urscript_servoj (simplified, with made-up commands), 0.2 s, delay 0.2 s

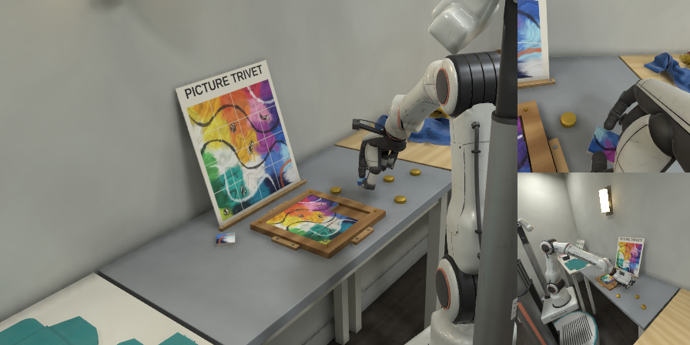R joints 37 7 113 19 27 -20, 588 -293 857, 17 20 -97, 77 -64 1, 24, tips 24 35 155, 24 97 157, 9 63 90, -14 60 80, -31 59 73. Torso joints 334. Base. Camera -380 777 1528, 74 -54 -40, -62 -78 -8
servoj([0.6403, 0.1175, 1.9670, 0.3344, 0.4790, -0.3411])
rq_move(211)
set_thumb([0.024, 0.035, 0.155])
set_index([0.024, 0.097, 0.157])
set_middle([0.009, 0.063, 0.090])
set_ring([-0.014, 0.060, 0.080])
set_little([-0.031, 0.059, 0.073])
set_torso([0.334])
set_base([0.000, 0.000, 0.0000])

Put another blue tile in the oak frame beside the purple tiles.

servoj([0.5416, 0.0491, 2.0338, -0.1968, 0.4153, 0.4306])
rq_move(238)
set_thumb([0.025, 0.052, 0.149])
set_index([0.027, 0.082, 0.151])
set_middle([0.009, 0.064, 0.089])
set_ring([-0.015, 0.060, 0.080])
set_little([-0.030, 0.059, 0.073])
set_base([0.000, 0.000, 0.0002])
